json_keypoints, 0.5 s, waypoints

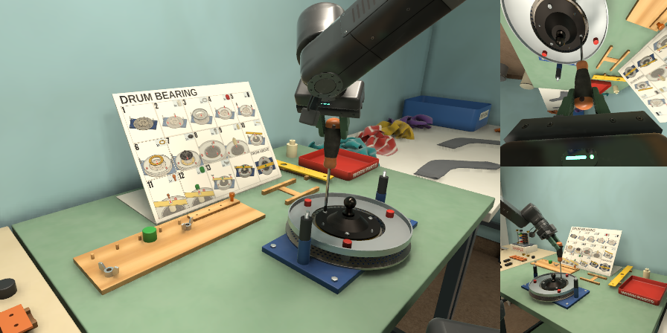R 340 -350 1070, -11 -63 -77, 99 -16 -2, 32. Base. Camera 320 348 1239, 24 -91 -34, -96 -27 2
{"arm": {"points": [354.1, -274.7, 1162.3, 314.7, -346.2, 1070.6, 366.1, -354.5, 1069.8]}, "base": [0.0, 0.0, 0.000]}

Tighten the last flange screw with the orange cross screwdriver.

{"arm": {"points": [401.6, -305.5, 1159.6, 334.6, -344.8, 1067.6, 347.3, -360.5, 1067.3]}}
